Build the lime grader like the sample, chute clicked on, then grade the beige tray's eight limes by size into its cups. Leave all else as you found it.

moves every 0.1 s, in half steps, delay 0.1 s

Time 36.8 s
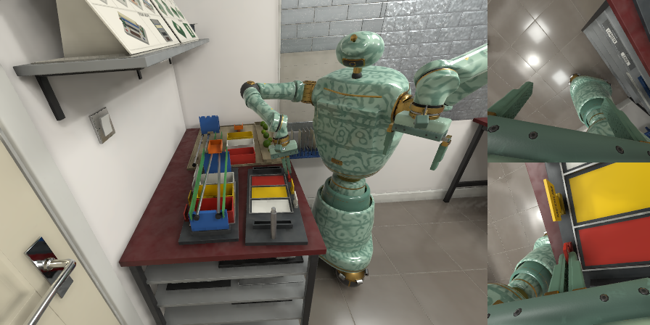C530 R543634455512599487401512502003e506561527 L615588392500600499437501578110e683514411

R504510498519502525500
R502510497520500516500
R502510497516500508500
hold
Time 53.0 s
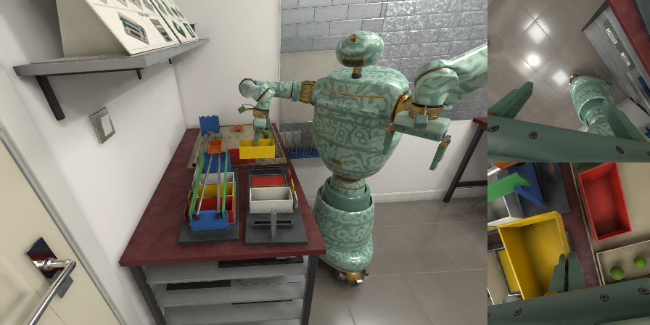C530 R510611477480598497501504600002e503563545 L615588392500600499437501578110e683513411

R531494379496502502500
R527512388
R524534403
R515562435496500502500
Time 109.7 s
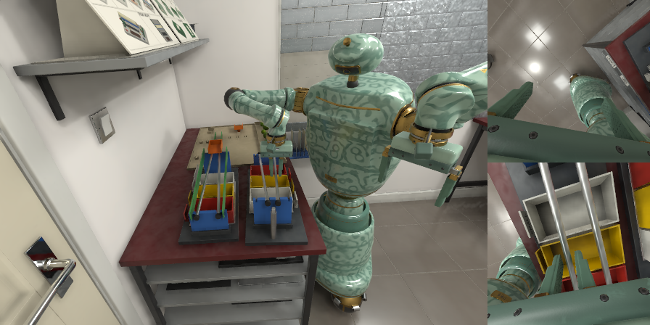C530 R526616431499600492400500508020e488560498 L595588357500600499439501580110e663514374

R492400516
R477396538
R459414564503498499500
R445444586503496499496
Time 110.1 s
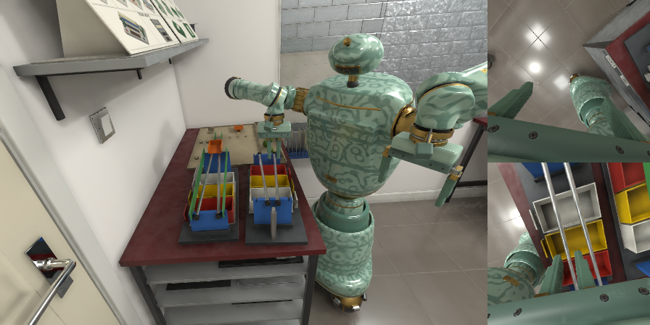C530 R522598437499600492400500508020e490549509 L595588357500600500439501580110e663514374

R436478599503496499500
R430500607
R429512609504498501500
R430516607504496501500
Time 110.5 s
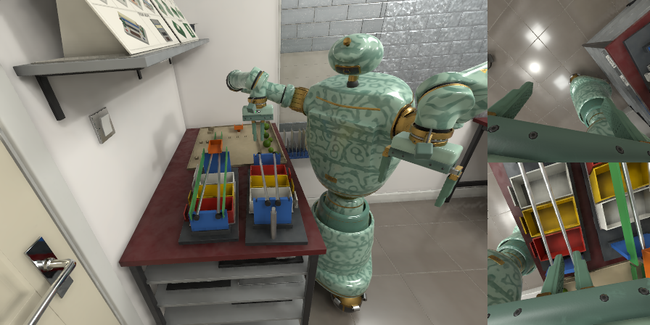C530 R505594461500600493400500505016e491552535 L595588357500600500439501580110e663514374

R431518606504496501500
R431516606504496501500
R430516607
R430518607504498501500
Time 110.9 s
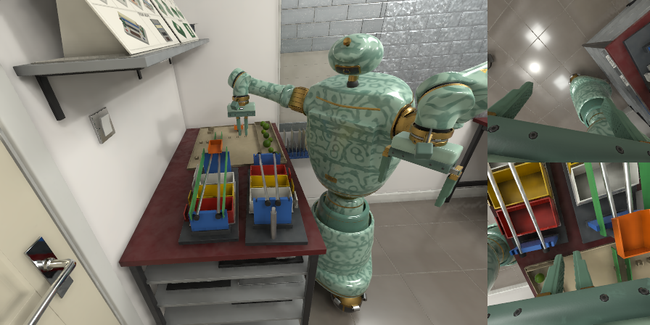C530 R492597481500600494400500503016e499560557 L595588357500600500439501580110e663514374

R430518607506496502500
R428518606
R428518606504496501500
R427518608504496501500
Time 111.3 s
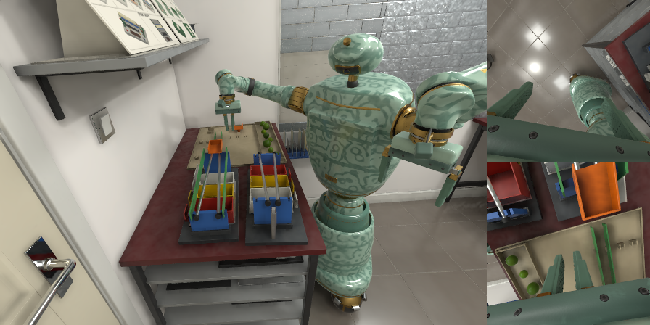C530 R476600504500600496400500500016e508568570 L595588357500600499439501580110e663514374

R430518607506498502500
R431524606506498502500
R432532604504496501500
R439548594
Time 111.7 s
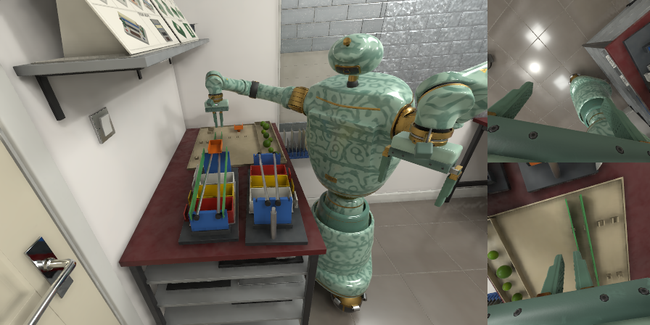C530 R461605527501600498400501498016e513572574 L595588357500600499439501580110e663514374

R449566576503498502500
R462580556505498503500
R477588538
R487582523
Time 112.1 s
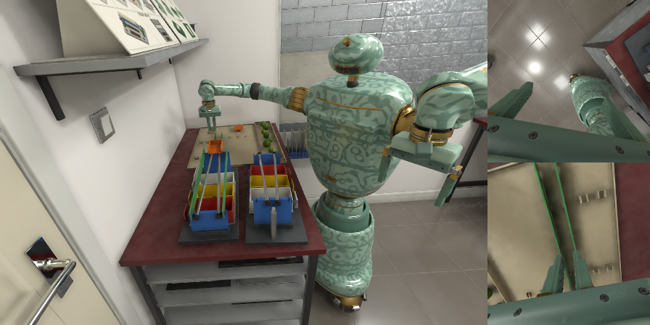C530 R451620542500600500400500496016e515574576 L595588357500600499439501580110e663514374

R495568511
R499544504e503510499
R501518503e501508498
R500504500500500500500e501502498
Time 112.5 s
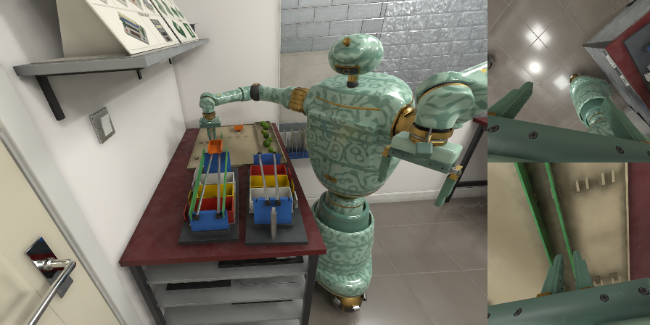C530 R450632544500600500400500496016e515576576 L595588357500600499439501580110e663514374

hold
hold
hold
R500520500
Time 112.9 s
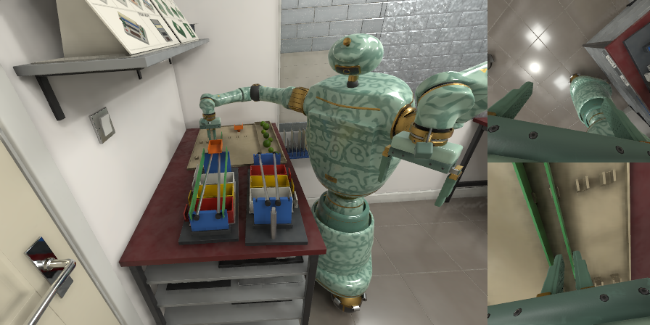C530 R450633544500600500400500496016e515576576 L595588357500600499439501580110e663514374

R502540501
R501544503
R500538500
R500522500
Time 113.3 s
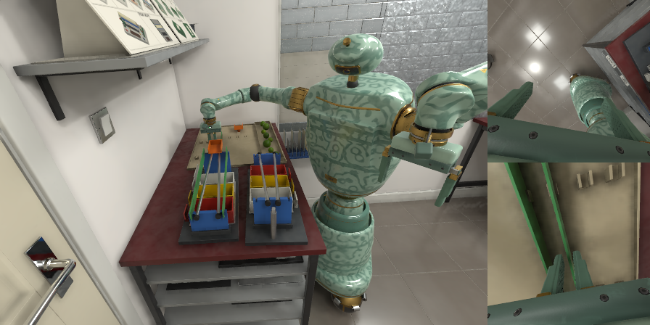C530 R450641544500600500400500496016e514576575 L595588357500600499439501580110e663514374

hold
hold
R500498500500500500484
hold
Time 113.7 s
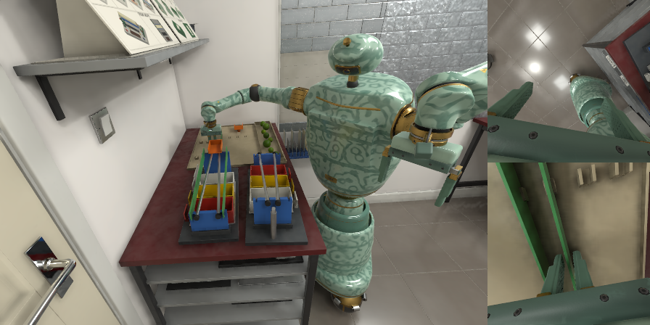C530 R450642544500600500400500496011e514576575 L595588357500600499439501580110e663514374

hold
hold
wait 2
R501472498
R501440498
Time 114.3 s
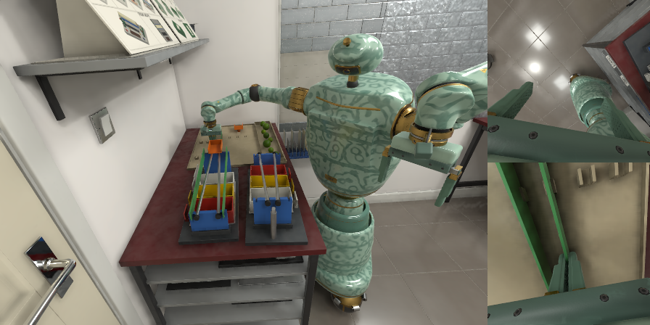C530 R450640544500600500400500496003e514576576 L594588357500600499439501580110e663514374

R502408501
R502384501
R502372501
R503372499
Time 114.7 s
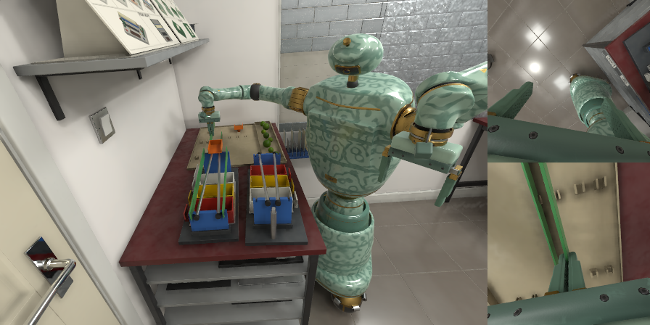C530 R450616544500600500400500496003e514574576 L595588357500600499439501580110e663514374

R508374488
R516380472
R531402444500500500500
R544430414498500499500e480472479
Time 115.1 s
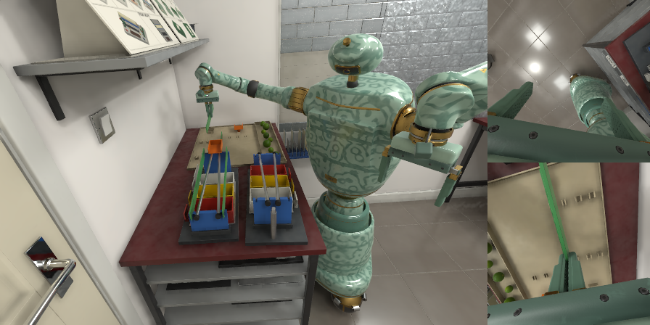C530 R455590535499600500400499497003e509569571 L595588357500600499439501580110e663514374

R552466395498502499500e483474482 Le499496497
R558496389498502499500e486484481
R559512388496502499500e481490478
R558516385
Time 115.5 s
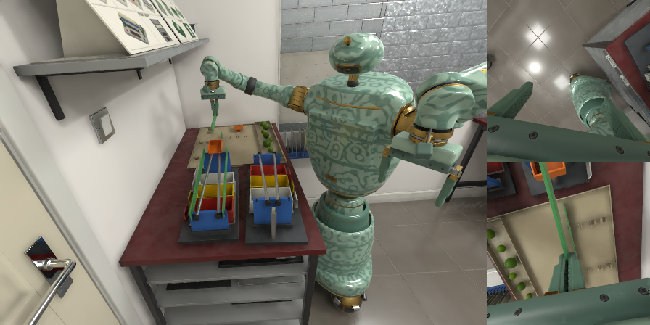C530 R465588514499600499400499498003e506564567 L595588357500600499439501580110e663514374

R561518384497502498500
R561518384497502498500
R558518385496502499500
R558518385496502499500
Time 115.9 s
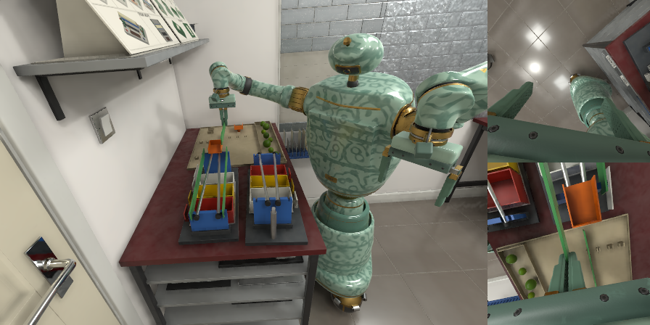C530 R479593486499600497400499500003e498562556 L595588357500600499439501580110e663514374

R561520384496502499500
R561520384496502499500
R559518383496502499500
R560518386497502498500
